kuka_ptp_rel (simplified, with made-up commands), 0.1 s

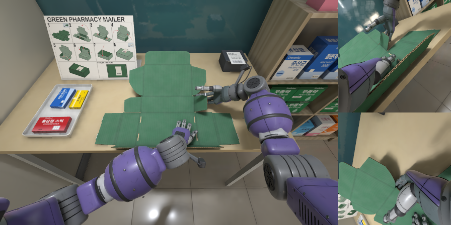R joints 59 11 -10 57 63 -73 74, 616 -60 85, 4 99 -10, 44 -11 -89, 86, tips 15 -2 125, 19 101 124, 4 97 125, -13 95 122. L joints 35 16 -54 109 -9 -78 50, 404 -12 -17, 2 0 -100, -99 14 -2, 31, tips 56 -104 74, 26 -144 96, 2 -157 97, -19 -144 97. Torso joints 465. Base. Head 7 53. Camera 143 9 545, 60 7 -79, 12 -99 0

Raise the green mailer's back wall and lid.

R: PTP_REL {A1 -2.78, A2 0.93, A3 -0.24, A4 4.38, A5 1.29, A6 2.24, A7 -4.01}
R: GRIP(92.1)
R: SET_thumb({thumb_x -0.1, thumb_y -5.6, thumb_z -1.0})
R: SET_index({index_x 0.1, index_y 4.4, index_z 0.1})
R: SET_middle({middle_x 0.3, middle_y 5.8, middle_z 0.1})
R: SET_ring({ring_x -0.1, ring_y 6.3, ring_z 0.1})
L: GRIP(15.7)
L: SET_index({index_x 0.9, index_y 0.3, index_z 0.4})
L: SET_middle({middle_x 1.1, middle_y 1.8, middle_z 1.9})
L: SET_ring({ring_x 0.4, ring_y 0.3, ring_z 1.0})
